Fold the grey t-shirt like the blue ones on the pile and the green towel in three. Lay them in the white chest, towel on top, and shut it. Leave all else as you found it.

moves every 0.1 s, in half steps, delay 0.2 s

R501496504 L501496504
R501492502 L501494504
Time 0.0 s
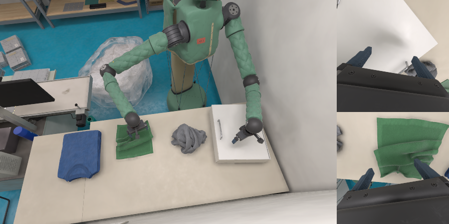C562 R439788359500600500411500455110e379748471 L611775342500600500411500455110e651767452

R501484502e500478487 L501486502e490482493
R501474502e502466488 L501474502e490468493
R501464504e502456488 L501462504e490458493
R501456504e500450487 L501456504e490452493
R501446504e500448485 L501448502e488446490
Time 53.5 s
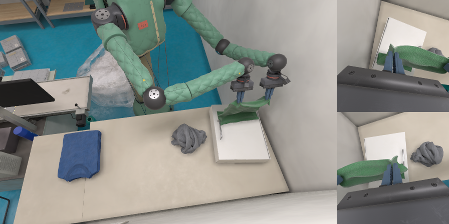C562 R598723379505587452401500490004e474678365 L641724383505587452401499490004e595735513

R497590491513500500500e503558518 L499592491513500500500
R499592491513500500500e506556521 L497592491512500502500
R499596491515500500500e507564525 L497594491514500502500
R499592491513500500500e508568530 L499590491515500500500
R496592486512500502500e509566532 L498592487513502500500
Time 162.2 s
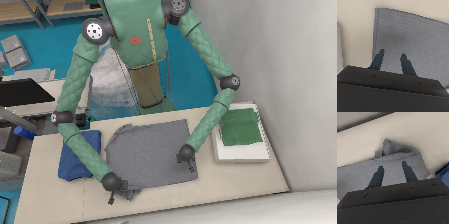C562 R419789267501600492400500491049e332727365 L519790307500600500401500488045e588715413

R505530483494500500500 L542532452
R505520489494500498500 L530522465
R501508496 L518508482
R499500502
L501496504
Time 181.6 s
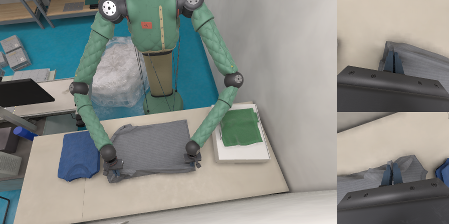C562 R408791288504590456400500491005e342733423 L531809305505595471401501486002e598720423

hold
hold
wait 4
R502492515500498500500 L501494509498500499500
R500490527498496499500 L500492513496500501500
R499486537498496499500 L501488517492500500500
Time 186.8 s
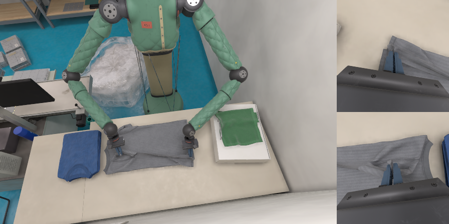C562 R404805324513583446403500476005e320737452 L531813322508581442401501487002e611728440

R506474454510504503500 L505486476512500502500
R506476454510504503500 L505488478512500502500
R506476454510504503500 L503488478510500503500
R508476454508504502500 L505488478510500501500
R506474452508504502500e548488439 L505486476512500502500
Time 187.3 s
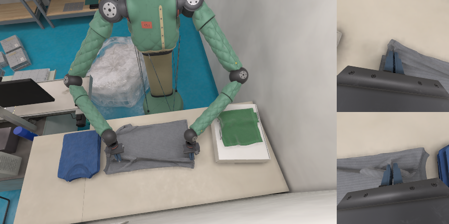C562 R406798312509588453402500479005e327736440 L531809315507587451401501487002e608723433

R506476454510504501500 L505488476512500502500
R506480454510504501500 L503492478510500501500
R507490456508502502500 L502494480510500501500
R505498456508504502500 L505496478514500502500
R507508456510504503500 L504500480516500503500
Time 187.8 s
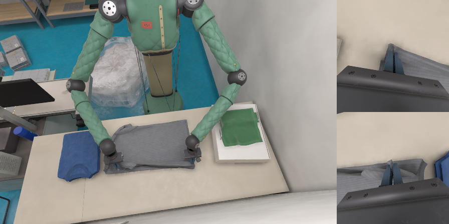C562 R408793298507592461401500483005e337733428 L532807308505592460401500487002e603720427

R507518456510504503500 L503506482516500501500
R506520454508504500500 L504508480516500501500
R506522454508504500500 L504506480516500501500
R505520457510504503500 L503504482514500502500e438496462
R507520458510504503500 L503506482516500503500
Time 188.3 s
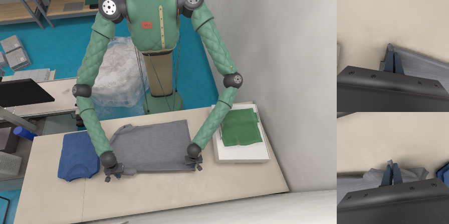C562 R409797285504595470401500486005e351731416 L533809302504597475401500487002e595719421

R506520460508504502500 L503506484516500503500
R504516466506504502500 L502504486512500502500
R503510476504504501500 L503500490508500500500
R504502489502502501500 L501498496
R502496501
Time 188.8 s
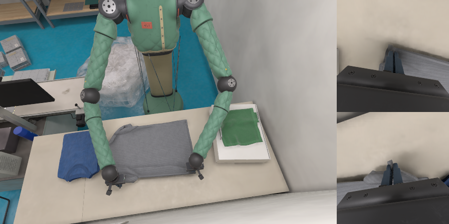C562 R410804273502598478401500490005e368728405 L533812296501599489401500487002e584717414

hold
L501496504500500500500
hold
hold
hold
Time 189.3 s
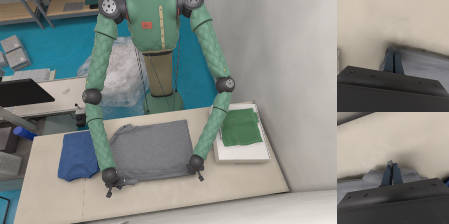C562 R410805271501598479400499490005e371727403 L533812296501600491401500487002e582717413

hold
hold
hold
hold
hold
hold
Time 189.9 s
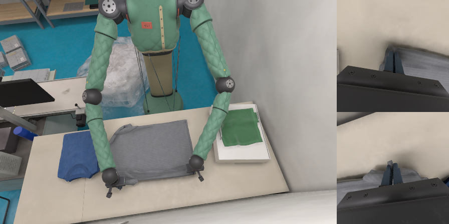C562 R411805271501598479400499490005e371727403 L533812296501600491401500487002e582717413

L501496502
R502496501 L502496501
R504500495498502499500 L502498499
R504506487496502499500 L501502496
R505510478492502500500 L502508492
R506512475492504500500 L501510490
R508514475492504500500 L501508490
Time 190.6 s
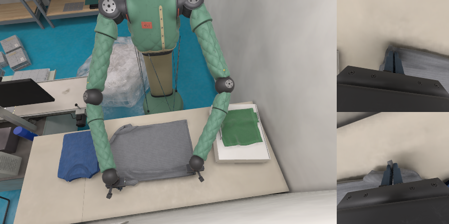C562 R411806269502598478400500491005e374727402 L534813295501600491401500487002e580718412

R506514475490504499500 L504508489
R507512477490504499500 L503508490
R505510476489504501500 L501508490498500499500
R505510476489504501500 L503508490
R505508478492504500500 L503506490
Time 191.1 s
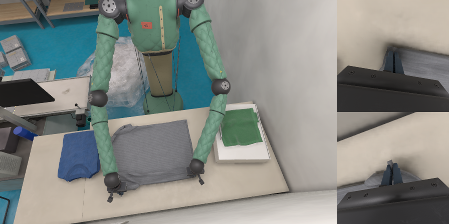C562 R412811261502595470400500495005e382726399 L534816291501600491401500487002e574718410

R505506485492504498500 L500504494
R504502495 L501502496
hold
R501488509
hold
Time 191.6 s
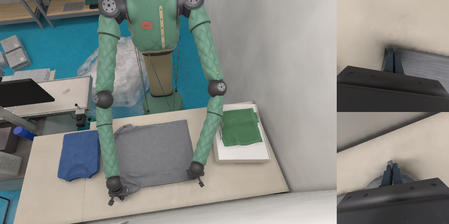C562 R413816254502593464400501497005e393723395 L534819288502600491401500487002e568719409

hold
hold
hold
hold
hold
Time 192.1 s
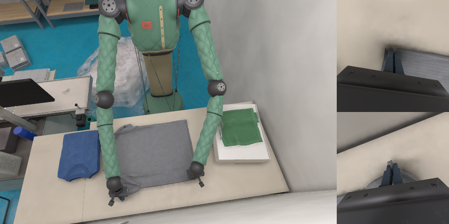C562 R414815254502593464400501497005e394723395 L534819288502600490401500487002e568719409

hold
R503478511498502501500 L500486506
R507466511498504501500 L500478508
R509454511498504499500 L498472512498500501500
R514448517498504499500e501488490 L497470516
R510448522 L499470518496500501500
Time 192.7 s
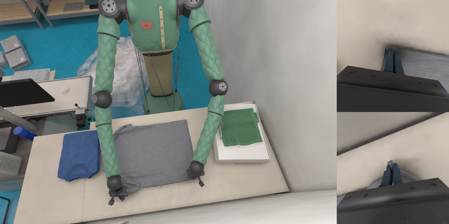C562 R415812254500593463400500499005e390724396 L534817289502599490401500487002e571719409

R507452525 L499472516494500500500e505494497
R505456533 L499476518494500500500
R503458539500498500500 L500478519492500500500
R502458540500496500500 L499482523492500500500
R502462542 L499482523492500500500
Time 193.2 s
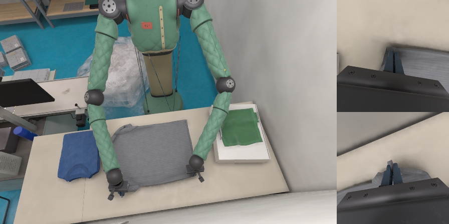C562 R417799261499592462400500500005e375726401 L533810293502599485401500487002e582717412

R501466544498496499500 L499482523492500500500
R500472548498494499500 L499484523490500499500
R499478550496494499500e469504518 L499488523490500499500
R499480552494494498500 L497490522490500499500
R498484554496494499500 L499492523488500498500
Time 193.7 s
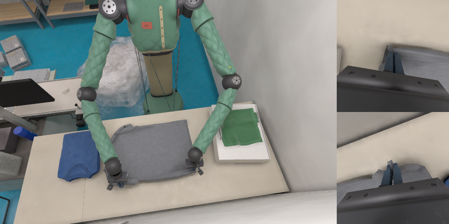C562 R417791273501592460400500496005e360729408 L533806298503597476401500487002e592716418

R498484554496494499500 L499492525488500498500
R499486552494492500500 L501492525490500499500
R499486552494492500500 L499494525490500499500e506504508
R498494554494494500500 L499498525488500498500e507506511
R499500552494494498500 L499498525488500498500e505510510
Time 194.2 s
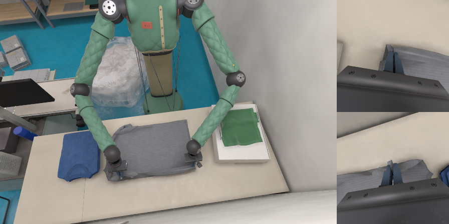C562 R416787287504589455401500489005e346731418 L532805304504594466401500487002e600717423

R499510552494492498500 L498502527487500500500e505514512
R497512549494494498500 L498504527487500500500
R499516552494494498500 L499508529486500498500
R497516549494494500500 L498508527486500498500
R499516550494494500500 L499508525488500498500
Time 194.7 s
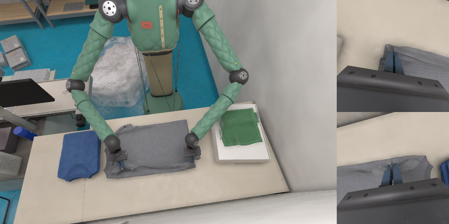C562 R415789301508587451401500484005e335733429 L531806311506589455401500487002e606719429

R497518551494492500500 L500510527488500498500
R498520547494492498500 L499510525488500498500
R499524544494494498500e487508523 L499510523487500500500
R500530540492494498500e491510522 L500514521488500498500
R499534537492494498500e492514525 L500518519488500498500
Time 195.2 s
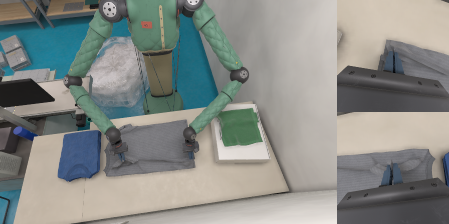C562 R413795314512583446403500477005e327735440 L530809318507583445401500487002e610723435

R500536535492494498500e497516524 L499518516490500499500
R500538535492494498500 L501518517490500499500
R501536532490494497500 L502516515488500498500
R501540532492494498500 L501520517490500499500
R500542527492494500500 L500518513492500500500e489516503
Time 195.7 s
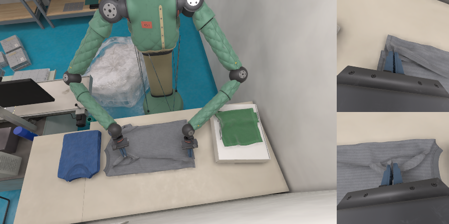C562 R413806323517579441404500472005e322737449 L530814322509577436401500486002e611728440

R499542523492494500500 L500518508494502500500e488512498
R501536517492496498500 L500514506494500500500e487512500
R501526511 L503510505e486512498
R500514508498498499500 L501504502498500499500
hold
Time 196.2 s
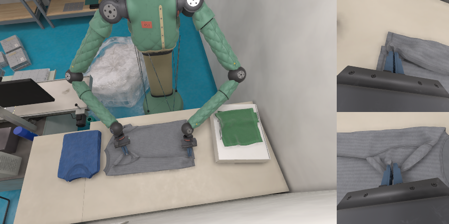C562 R412817329521574437405500468005e321742457 L530820324509572431401500487002e610732443

hold
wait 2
R504496501500500500525 L501498502500500500524
hold
R501496502
hold
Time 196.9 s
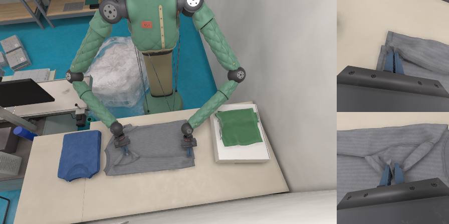C562 R412819329522574436406500467021e322743457 L530820324509572431401500487003e610733444

hold
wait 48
R499488518 L502490515
R494480534 L499482529
R490466545 L500470542
R492454552 L497460549
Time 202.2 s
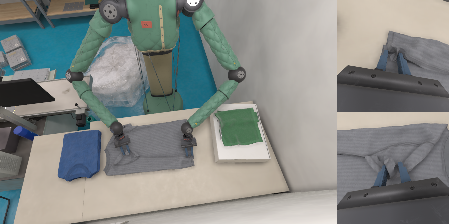C562 R412818330522574436406500467030e321743458 L530820325509572431401500487026e611733444

R494444546e471474512 L498452547e522484509
R497442543500500500520e472472508 L497448545500500500506e521480506
R498442535502500501500e479472502 L496448541502500501500e519482506
R501446532506502502500e483476495 L494450540506500502500e518482503
R502452528516504503500 L494454540514500502500e514476494
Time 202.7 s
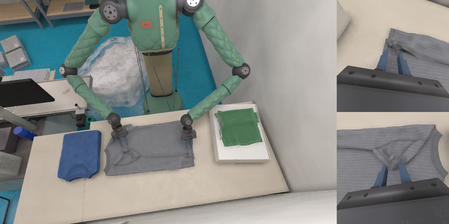C562 R410805343522574436406500467031e311736465 L529808337509572431401500487026e618729449

R503460526525506506500 L492460541524502503500e509472484
R503462526531508507500 L489462543529502502500e506470481
R505464525534508506500 L488466545530500503500e502474480
R503464524534508506500 L487462544530502503500
R504464526532506506500 L486462546530502503500
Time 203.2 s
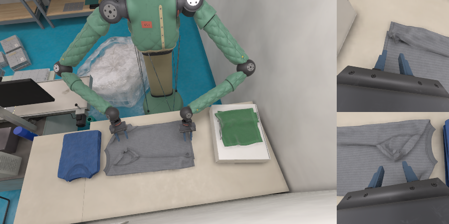C562 R410794350516584449404501472050e307728461 L526797348507582443401500488032e624722449

R504464526532506506500 L486462546530500503500
R504464526533508508500 L487464544530500503500
R505464525531508507500 L487462542529502502500
R505462525531508507500 L487462544530502503500e494480477
R505462525532508506500 L488464545530502505500
